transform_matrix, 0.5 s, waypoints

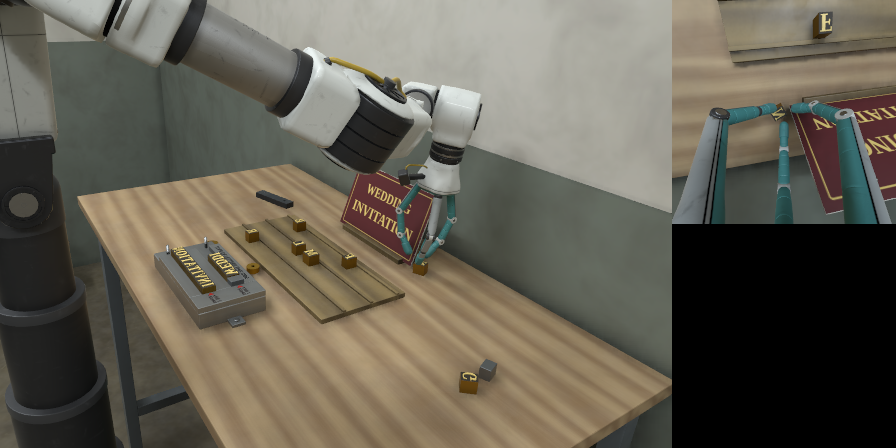R 659 -77 41, -7 14 -99, 58 81 7, 26, tips 0 -20 200, 17 10 199, -17 10 199. Base. Camera -25 -812 529, 51 76 -40, 84 -54 3
matrix: -0.809 0.584 -0.066 0.659 0.572 0.808 0.139 -0.077 0.134 0.075 -0.988 0.041; gripper: 0.026; thumb: 0.000 -0.020 0.200; index: 0.017 0.010 0.199; middle: -0.017 0.010 0.199
base: 0.000 0.000 0.000

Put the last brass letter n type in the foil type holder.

matrix: -0.809 0.584 -0.066 0.659 0.572 0.809 0.139 -0.077 0.134 0.075 -0.988 0.021; index: 0.017 0.009 0.200; middle: -0.017 0.010 0.200
base: 0.000 0.001 0.000
